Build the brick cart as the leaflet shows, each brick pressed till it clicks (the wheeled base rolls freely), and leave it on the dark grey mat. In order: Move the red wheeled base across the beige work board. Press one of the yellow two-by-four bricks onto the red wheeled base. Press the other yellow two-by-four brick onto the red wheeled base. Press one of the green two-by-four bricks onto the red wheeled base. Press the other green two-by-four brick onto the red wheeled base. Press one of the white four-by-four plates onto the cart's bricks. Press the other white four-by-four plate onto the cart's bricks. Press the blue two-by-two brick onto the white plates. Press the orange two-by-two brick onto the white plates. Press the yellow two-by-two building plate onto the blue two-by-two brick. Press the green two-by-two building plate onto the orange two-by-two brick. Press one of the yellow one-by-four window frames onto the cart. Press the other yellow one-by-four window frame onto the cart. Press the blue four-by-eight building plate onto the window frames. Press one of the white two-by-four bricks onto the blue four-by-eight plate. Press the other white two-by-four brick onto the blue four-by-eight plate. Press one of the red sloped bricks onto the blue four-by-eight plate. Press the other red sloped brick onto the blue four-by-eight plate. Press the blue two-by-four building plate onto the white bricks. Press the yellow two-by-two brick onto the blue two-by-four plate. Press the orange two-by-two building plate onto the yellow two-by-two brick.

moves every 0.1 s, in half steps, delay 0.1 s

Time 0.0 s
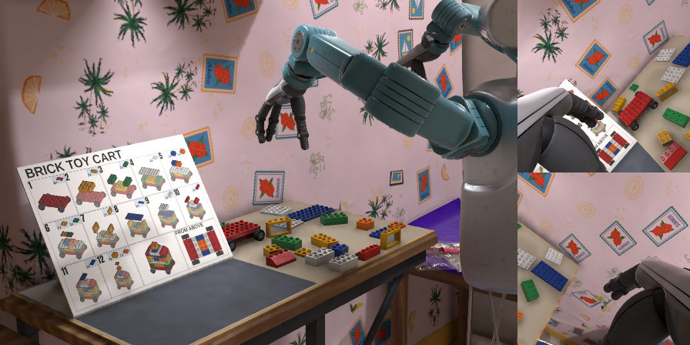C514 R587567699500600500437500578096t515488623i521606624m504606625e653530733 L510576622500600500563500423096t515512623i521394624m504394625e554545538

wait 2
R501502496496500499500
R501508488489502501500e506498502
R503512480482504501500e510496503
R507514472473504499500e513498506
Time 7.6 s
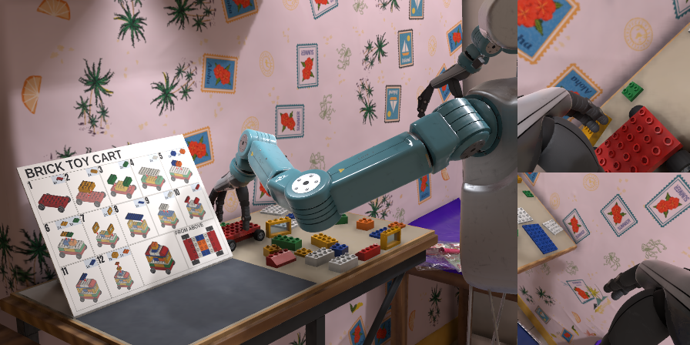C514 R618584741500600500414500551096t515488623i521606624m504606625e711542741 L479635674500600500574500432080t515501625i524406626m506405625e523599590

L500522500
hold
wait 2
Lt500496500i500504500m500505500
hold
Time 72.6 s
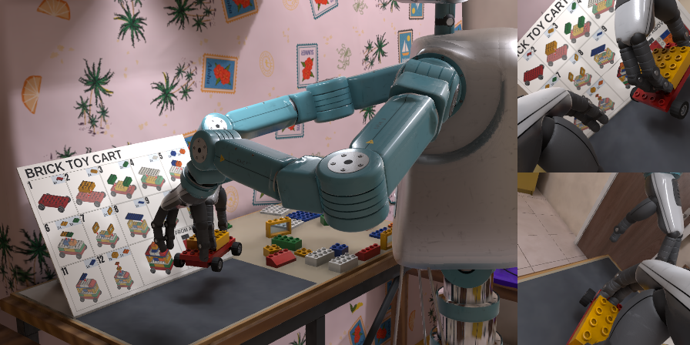C514 R475620603512599492468497405057t517511624i524583625m507582625e537561660 L463614568500600499576500435080t516501624i524405626m507405625e530570499

hold
hold
R499470502499496502500
R499438502499492502500
R500416503498490503500
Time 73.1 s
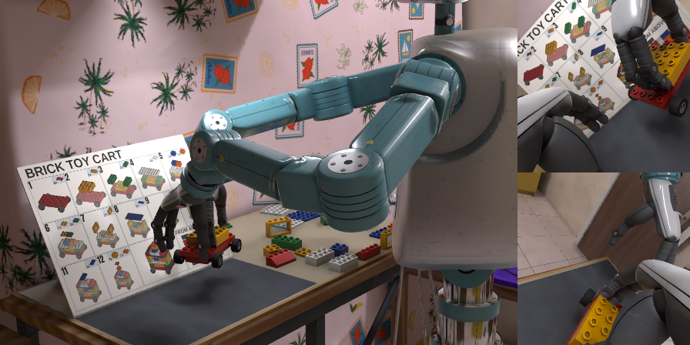C514 R475616603511599492470496405057t517511624i524583625m507582625e536560661 L463614568500600499576500435080t516501624i524405626m507405625e530570499

R502416501499490502500
R491442505499494502500e496462489
R489476504e500478480
Re501492488
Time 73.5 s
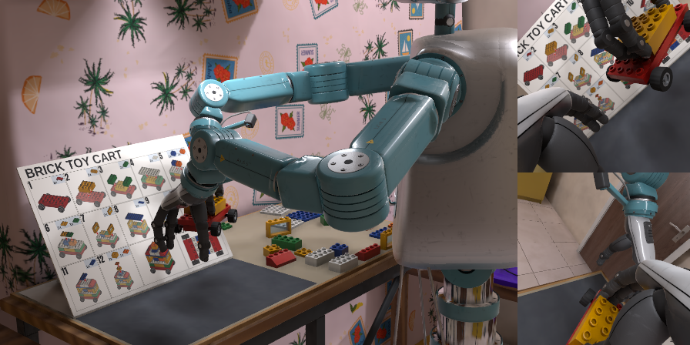C514 R474602604510599492475495403057t517511624i524583625m507582625e535552663 L463614568500600499576500435080t516501624i524405626m507405625e530570499

hold
hold
hold
R494500518501508498500
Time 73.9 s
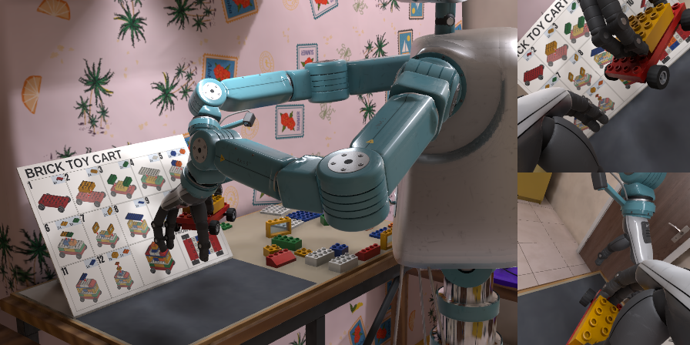C514 R473602604511599492475494403057t517511624i524583625m507582625e535551662 L463614568500600499576500435080t516501624i524405626m507405625e530570499

R488500534502514497500
R485500544504518495500
R486508540504516495500
R491552524501510498500
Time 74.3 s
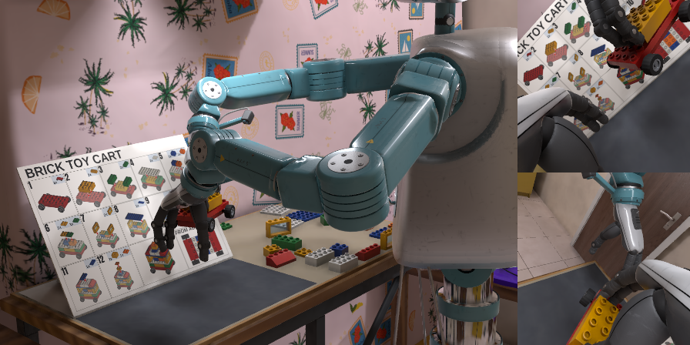C514 R471602611512599493466497406057t517511624i524583625m507582625e534551668 L463613568500600499576500435080t516501624i524405626m507405625e530570499

R495602509500504500500
R502618501
R503576500
R503528500
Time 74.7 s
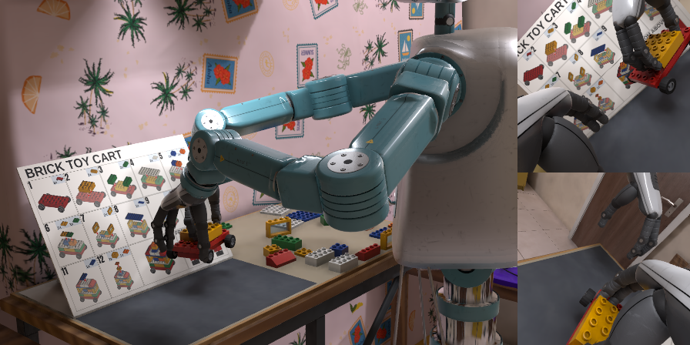C514 R471622613513599492463498407057t517511624i524583625m507582625e536560663 L463614568500600499576500435080t516501624i524405626m507405625e530570499

R500502500
hold
hold
hold
R500502500
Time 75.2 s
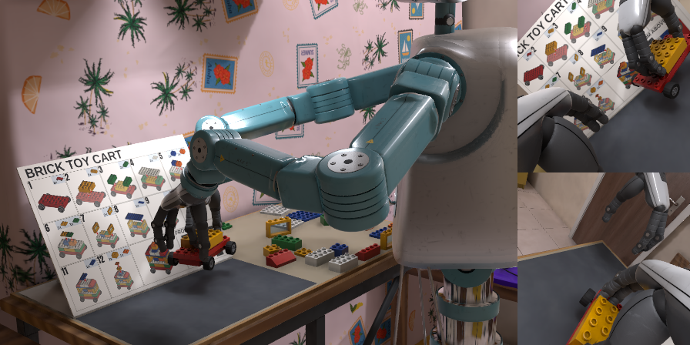C514 R471623613512599492463498407057t517511624i524583625m507582625e537562661 L463614568500600499576500435080t516501624i524405626m507405625e530570499

R500506500
R501510498
hold
hold
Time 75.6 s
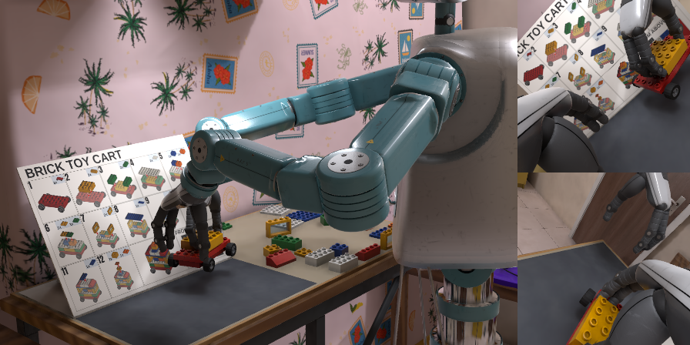C514 R471624613512599492463497407057t517511624i524583625m507582625e537562660 L463614568500600499576500435080t516501624i524405626m507405625e530570499

R499500502
hold
R500500500
hold
R500498500
R497478500
R497452500
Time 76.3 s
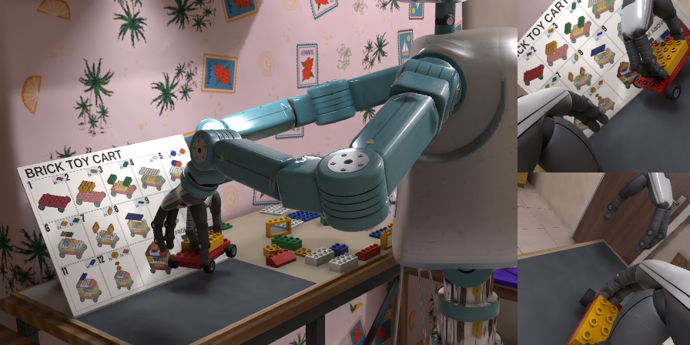C514 R471625613512599492463498407057t517511624i524583625m507582625e537562660 L463614568500600499576500435080t516501624i524405626m507405625e530570499

R497434500
R495432503500500503500
R482454506
R481480508
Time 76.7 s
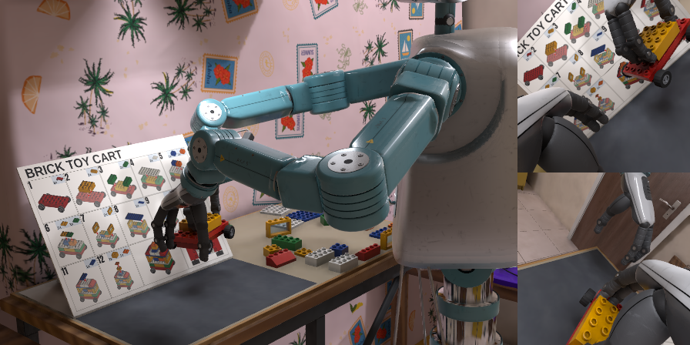C514 R470613613512599493463498407057t517511624i524583625m507582625e535557668 L463613568500600499576500435080t516501624i524405626m507405625e530570499

R493496502
hold
hold
hold
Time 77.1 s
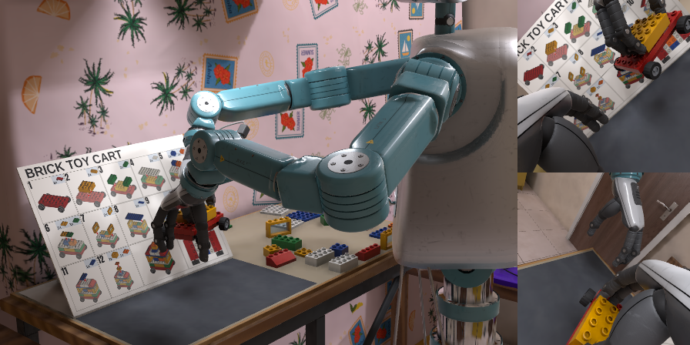C514 R468610614511599493463497407057t517511624i524583625m507582625e535555662 L463614568500600499576500435080t516501624i524405626m507405625e530570499

hold
hold
R501500524
R504500547500502497500
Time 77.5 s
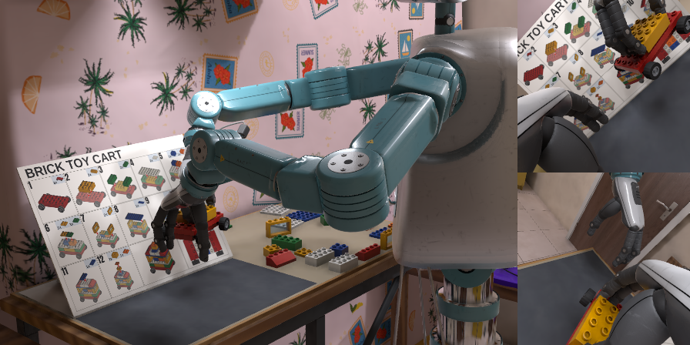C514 R468610614511599493463497407057t517511624i524583625m507582625e535555662 L463614568500600499576500435080t516501624i524405626m507405625e530570499

R506500561e497498584
R506504553500502497500
R504528534
R503554512
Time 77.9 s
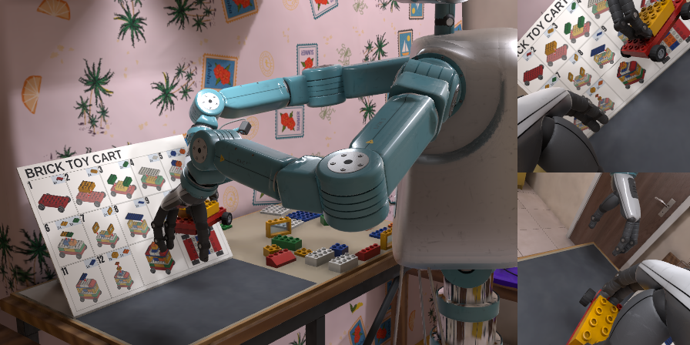C514 R469611625512599493462498408057t517511624i524583625m507582625e535555677 L463614568500600499576500435080t516501624i524405626m507405625e530570499

R500568503
R499570502
R500566500e510528426
R502552501t499539490e512516430
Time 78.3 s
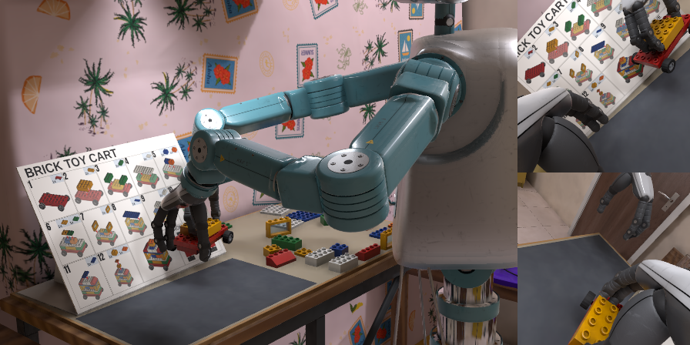C514 R469623626513599492462498408057t518511624i524583625m507582625e536562672 L463613568500600499576500435080t516501624i524405626m507405625e530570499

R501530506e510508462
Re505502491
hold
R498502506499500502500t495539490
